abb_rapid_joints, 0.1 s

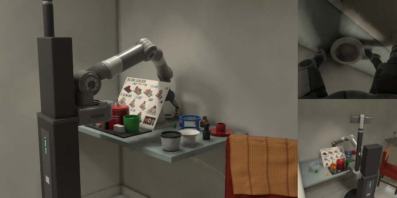R joints 2 63 39 70 -56 59 -104, 743 254 770, 13 11 -98, -63 78 0, 116, tips 0 -71 176, 30 125 156, 0 68 178, -30 122 159. Torso joints 674. Base. Camera -757 -1759 1317, 55 82 -17, 83 -56 -1
MoveAbsJ [2.0,62.5,38.7,70.1,-55.8,58.9,-103.8], vmax, fine, tool0;
g_MoveTo 115.8;
Set_thumb [0.0,-70.8,176.2];
Set_index [30.3,125.1,156.4];
Set_middle [0.0,68.3,178.4];
Set_ring [-30.3,122.2,159.3];
Set_torso [673.6];
Set_base [0.0,0.0,0.0];

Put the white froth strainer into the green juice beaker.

MoveAbsJ [2.1,62.6,38.7,70.1,-55.8,58.8,-103.7], vmax, fine, tool0;
g_MoveTo 114.3;
Set_thumb [0.0,-67.5,176.2];
Set_middle [0.0,67.0,178.4];
Set_ring [-30.3,125.4,156.1];
